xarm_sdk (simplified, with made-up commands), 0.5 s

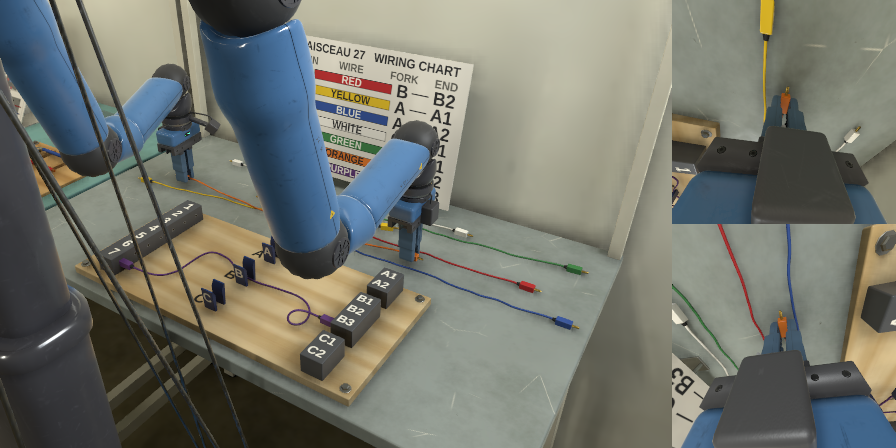R 500 -208 877, 2 0 -100, -100 0 -2, 11. L 504 376 877, 1 1 -100, 100 10 1, 11. Base. Camera -378 -611 1534, 71 46 -53, 54 -84 0
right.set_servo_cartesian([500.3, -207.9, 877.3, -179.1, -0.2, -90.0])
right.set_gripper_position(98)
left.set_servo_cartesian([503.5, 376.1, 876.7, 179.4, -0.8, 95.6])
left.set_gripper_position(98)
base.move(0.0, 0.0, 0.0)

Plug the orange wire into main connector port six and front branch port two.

right.set_servo_cartesian([481.1, -212.6, 961.8, -175.2, -2.0, -90.1])
right.set_gripper_position(0)
left.set_servo_cartesian([484.1, 370.2, 961.8, 177.2, -4.1, 95.7])
left.set_gripper_position(0)
base.move(0.1, 0.1, 0.0)
